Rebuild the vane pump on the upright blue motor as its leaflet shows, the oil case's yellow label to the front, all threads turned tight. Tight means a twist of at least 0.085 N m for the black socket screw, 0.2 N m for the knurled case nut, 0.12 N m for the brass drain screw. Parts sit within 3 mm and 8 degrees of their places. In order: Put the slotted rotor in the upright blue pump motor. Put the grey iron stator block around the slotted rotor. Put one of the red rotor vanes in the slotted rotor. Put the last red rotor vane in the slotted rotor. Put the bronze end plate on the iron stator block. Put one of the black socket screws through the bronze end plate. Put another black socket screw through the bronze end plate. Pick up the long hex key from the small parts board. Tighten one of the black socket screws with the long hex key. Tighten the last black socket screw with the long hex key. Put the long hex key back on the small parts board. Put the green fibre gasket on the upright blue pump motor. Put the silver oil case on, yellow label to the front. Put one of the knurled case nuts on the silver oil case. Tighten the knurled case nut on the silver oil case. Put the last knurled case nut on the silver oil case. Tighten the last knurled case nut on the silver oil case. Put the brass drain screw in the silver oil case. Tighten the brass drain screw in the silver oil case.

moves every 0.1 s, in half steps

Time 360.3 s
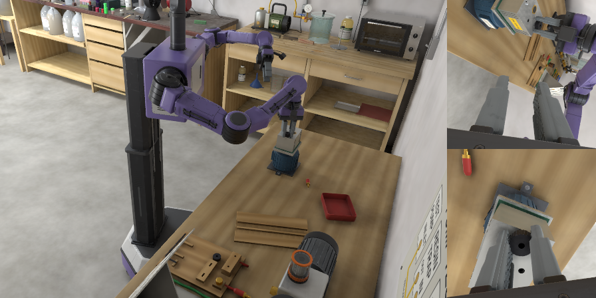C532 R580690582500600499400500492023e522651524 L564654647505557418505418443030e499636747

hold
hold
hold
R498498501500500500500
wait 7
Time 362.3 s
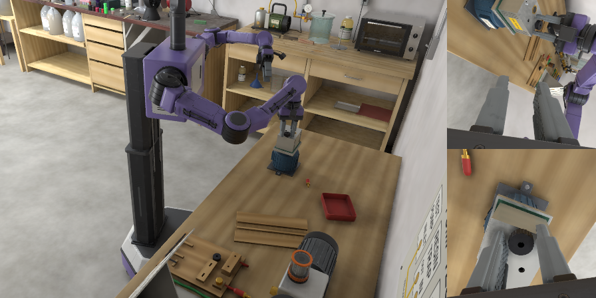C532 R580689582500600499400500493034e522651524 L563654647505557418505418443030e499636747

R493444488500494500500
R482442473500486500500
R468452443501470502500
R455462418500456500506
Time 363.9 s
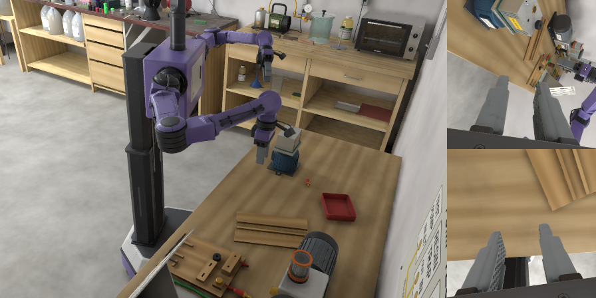C532 R546683520501600500466501406040e471637483 L563654647505557418505418443030e499637747

R442560394500444500500
R441560393498444501500
R441558393498442501500
R438556392498442501500
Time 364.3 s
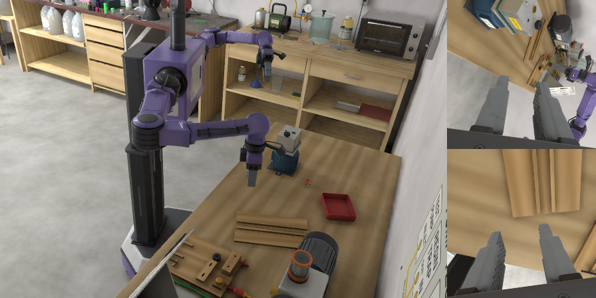C532 R536694501500600501499501400040e454635482 L563654647505557418505418443030e499637747

R440552391499442498500
R440548388499442498500e438478513
R439546390500440500500e449478511
R439544387500440500500
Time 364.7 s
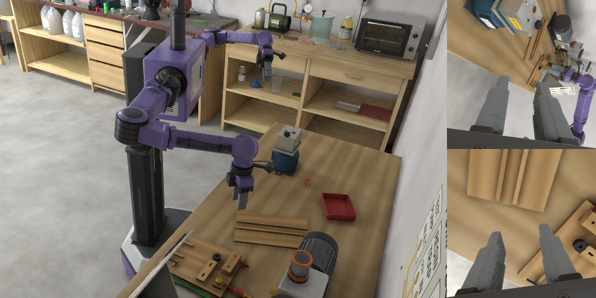C532 R527701485500600501530500405040e443632484 L563654647505557418505418443030e499636747

R439542387500440500500
R440542388499442498500
R442542394497444500500
R446544404497448500500
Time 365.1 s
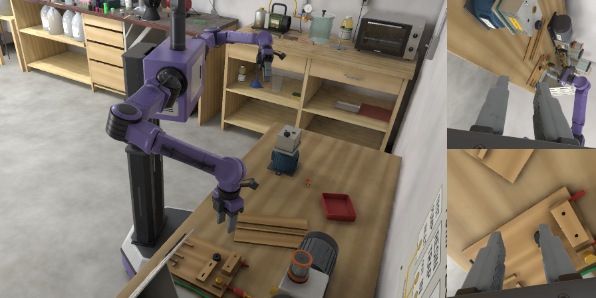C532 R516709465500600501561501421040e438630485 L564654647505557418505418443030e499637747

R461552428498460501500
R474562454500474500500
R489560478
R495550491
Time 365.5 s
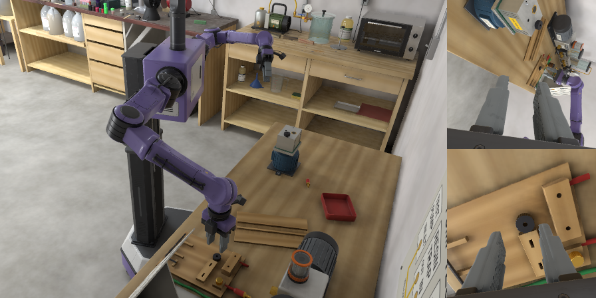C532 R509720453500600501578501437040e440631485 L563654647505557418505418443030e499637747

R499530498
hold
hold
hold
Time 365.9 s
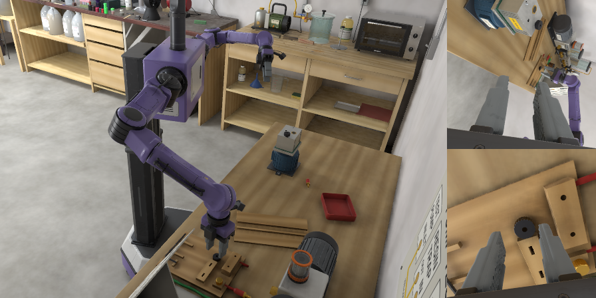C532 R509724453500600501578500437040e441632484 L563654647505557418505418443030e499637747

R503516497498498501496
R507534496
R507546496
R504544499
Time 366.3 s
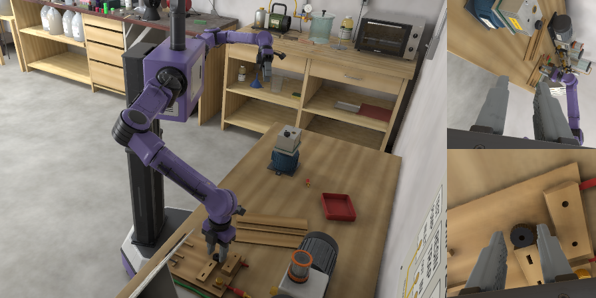C532 R510729452499600500579501438036e443634484 L564654647505557418505418443030e499637747

R500528500499500498500
R498514501
hold
hold
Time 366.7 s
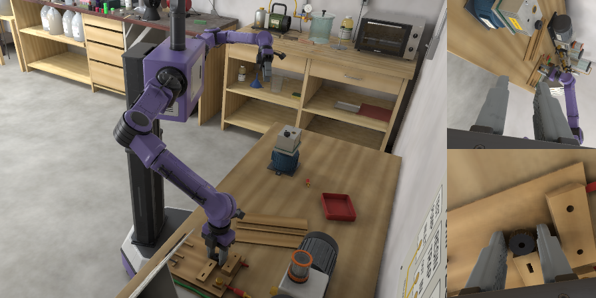C532 R510732452500600500579500438036e445635484 L563654647505557418505418443030e499637747

hold
R502500499500500500464
hold
hold
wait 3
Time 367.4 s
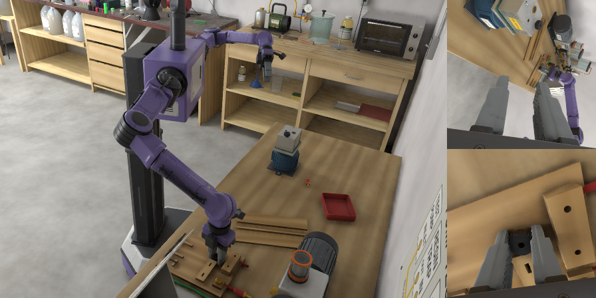C532 R510732452500600500579500438024e445635484 L564654647505557418505418443030e499637747

R498480501
R500462503
R505442512500498500500
R513436525500494500500
